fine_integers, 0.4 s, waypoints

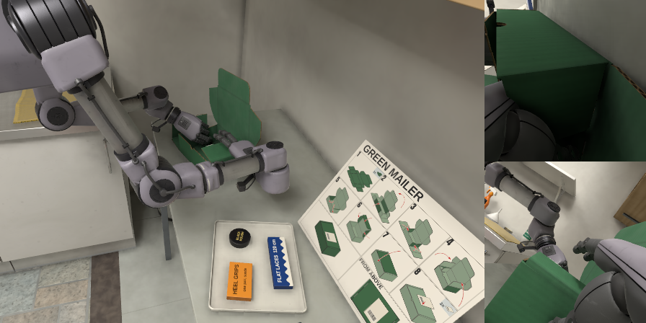R 445 -109 79, -2 66 -75, -2 75 66, 96, tips 15 25 126, 29 134 106, 5 142 112, -12 43 55, -28 40 51. L 484 108 25, 79 3 -61, -4 100 1, 0, tips 16 -39 123, 21 -52 125, 5 -51 126, -12 -43 55, -28 -40 51. Base. Camera -20 -855 722, 46 66 -59, 85 -53 7
44520,-10870,7916,408,-29276,-11129,9600,1511,2520,12579,2917,13407,10600,500,14243,11169,-1180,4308,5527,-2768,3982,5067,48399,10836,2481,-390,22236,284,0,1579,-3878,12336,2086,-5210,12487,500,-5083,12559,-1180,-4304,5538,-2780,-4038,5068,0,0,0

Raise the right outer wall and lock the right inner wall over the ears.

44387,-9597,7795,407,-29381,-10842,9561,1521,2523,12641,2925,13452,10577,500,14247,11163,-1158,4217,5592,-2723,3895,5146,48273,10812,1943,-357,22095,233,0,1780,-5615,11641,1987,-4421,12176,500,-4243,12113,-1157,-4212,5606,-2761,-4049,5069,0,4,1
